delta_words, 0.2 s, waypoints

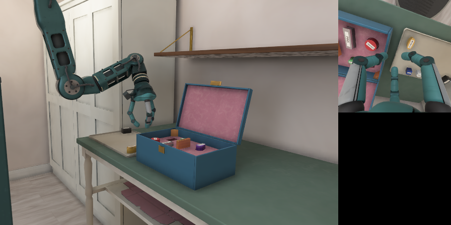R -92 215 1000, 5 100 2, -44 1 90, 38, tips 0 -27 153, 23 14 153, -24 14 153. Base. Camera 349, 0 17 99, 100 -2 0

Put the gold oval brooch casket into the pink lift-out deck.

R left 52 down 74 away 32 tipaway 1 cw 8 open 1t500500500i500500500m500500500 B500500500
